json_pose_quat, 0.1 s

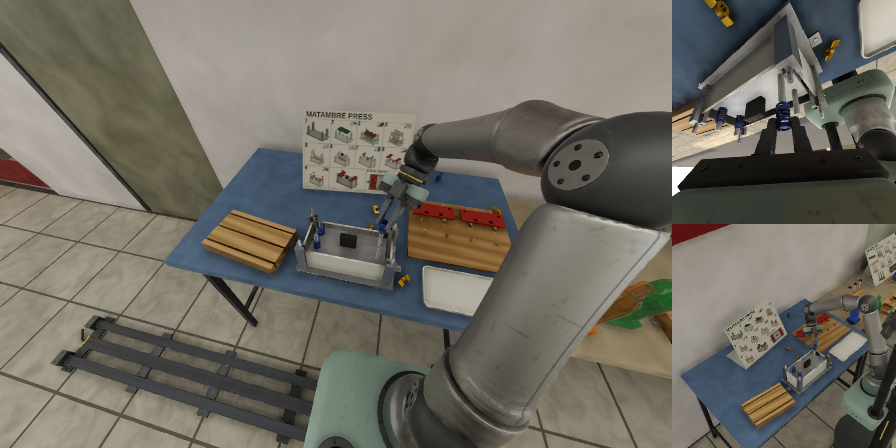R 415 124 998, -52 31 -79, -51 -86 0, 20. Base. Head 12 50. Camera 8 167 1448, 63 14 -76, 22 -98 0
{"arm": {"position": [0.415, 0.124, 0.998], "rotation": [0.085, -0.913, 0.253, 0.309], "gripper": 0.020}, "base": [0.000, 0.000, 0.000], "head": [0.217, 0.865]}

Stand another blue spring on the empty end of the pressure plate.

{"arm": {"position": [0.414, 0.125, 0.988], "gripper": 0.000}}
